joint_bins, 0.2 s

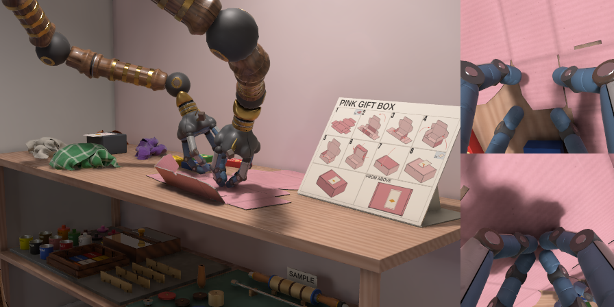R joints 35 57 -104 80 75 -55 -44, 664 -13 22, 0 40 -92, -1 91 40, 10, tips 0 -13 176, 17 0 179, 0 17 179, -17 0 179. L joints 53 54 -100 82 67 -53 63, 729 177 35, 22 -38 -90, -86 -51 1, 60, tips 0 39 178, 40 0 179, 0 -40 179, -43 -3 179. Torso joints 496. Base. Camera -324 -1514 373, 55 82 -15, 83 -55 0

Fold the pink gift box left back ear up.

128 128 128 128 128 128 128 58 128 128 128 128 128 128 128 128 128 128 128 128 135 123 133 126 145 132 108 78 128 128 128 128 128 128 128 128 128 128 129 129 128 128 128 128
